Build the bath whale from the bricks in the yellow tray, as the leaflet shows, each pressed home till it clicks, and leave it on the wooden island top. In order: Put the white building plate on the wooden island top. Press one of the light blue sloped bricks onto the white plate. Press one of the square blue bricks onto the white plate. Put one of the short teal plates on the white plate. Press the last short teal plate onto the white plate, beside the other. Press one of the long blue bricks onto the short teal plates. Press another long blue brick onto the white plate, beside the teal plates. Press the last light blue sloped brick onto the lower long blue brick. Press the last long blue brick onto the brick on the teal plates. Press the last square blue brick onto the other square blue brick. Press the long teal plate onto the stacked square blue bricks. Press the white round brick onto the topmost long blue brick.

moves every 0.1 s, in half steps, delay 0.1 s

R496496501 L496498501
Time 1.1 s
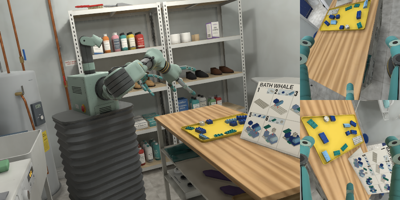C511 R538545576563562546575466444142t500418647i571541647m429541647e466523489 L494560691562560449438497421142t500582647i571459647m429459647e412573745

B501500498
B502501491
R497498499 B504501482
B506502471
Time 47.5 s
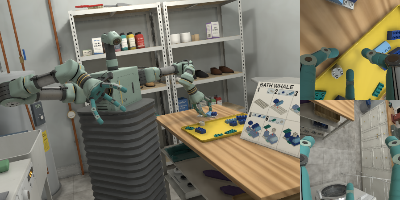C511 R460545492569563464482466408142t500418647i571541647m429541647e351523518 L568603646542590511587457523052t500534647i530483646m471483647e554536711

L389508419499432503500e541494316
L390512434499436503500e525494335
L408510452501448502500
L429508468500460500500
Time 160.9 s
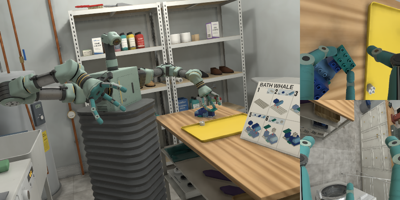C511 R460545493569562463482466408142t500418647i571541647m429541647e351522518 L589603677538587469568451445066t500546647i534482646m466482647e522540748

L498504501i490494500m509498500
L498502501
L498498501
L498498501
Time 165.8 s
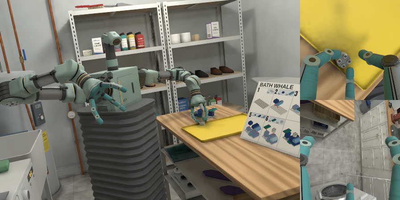C511 R460545493569562464482466408142t500418647i571541647m429541647e351522518 L562611636508590458517457411040t500528647i524486647m476486647e542549729

hold
hold
Li492505500m508505500
hold
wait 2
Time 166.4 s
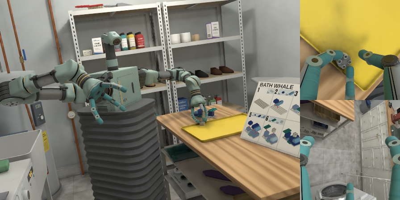C511 R460545493569562464482466408142t500418647i571541647m429541647e351522518 L562611636508590458517457411033t500528647i519489647m480489647e542549729

Li495502499m505501499
Li493502498m507502498
Li491502497m509502497
Li489502495m511502496
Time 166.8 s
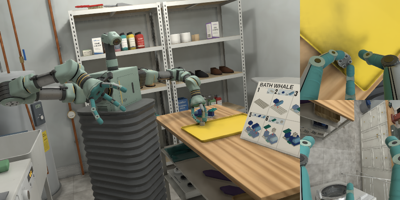C511 R460545493569562464482466408142t500418647i571541647m429541647e351522518 L562611636508590458517457411031t500528647i519491648m481490648e542549729

Li488501495m513502494
Li488500495m515501494
hold
hold
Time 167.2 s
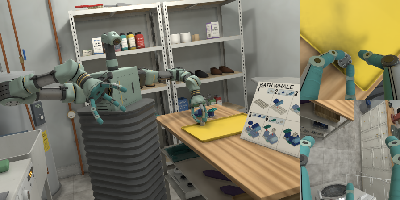C511 R460545493569562464482466408142t500418647i571541647m429541647e351522518 L562611636508590458517457411031t500528647i519490648m482491647e542549729

L499492498
L500486496
L500470494
L500456494
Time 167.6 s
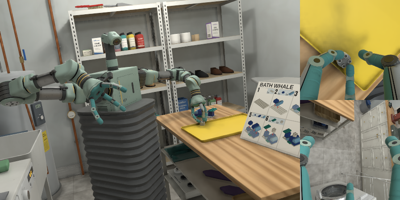C511 R460545493569562463482466408142t500418647i571541647m429541647e351522518 L562610636508590458517457411031t500528647i520489648m482490647e542549729

L500444500
L502438510500496500500
L506440543500484500500
L512446575500472500500
